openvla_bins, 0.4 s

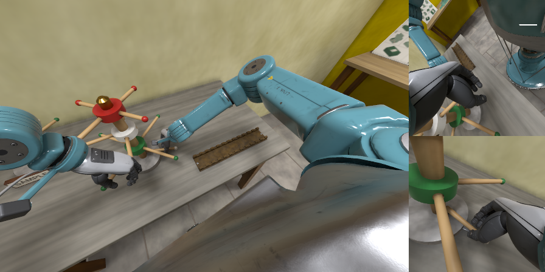R -186 55 645, -28 74 61, -38 -67 64, 18, tips 15 31 125, 22 63 125, 4 64 126. L -220 124 363, -24 66 71, -87 18 -46, 20, tips 15 -29 124, 21 -64 126, 4 -64 125. Base. Head -32 53. Camera 587, 0 -60 -80

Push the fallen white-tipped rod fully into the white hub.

128 131 132 128 127 128 47 128 128 128 128 128 128 128 128 128 128 128 128 128 128 128 53 128 128 128 128 128 128 128 128 128 128 128 128 128 128
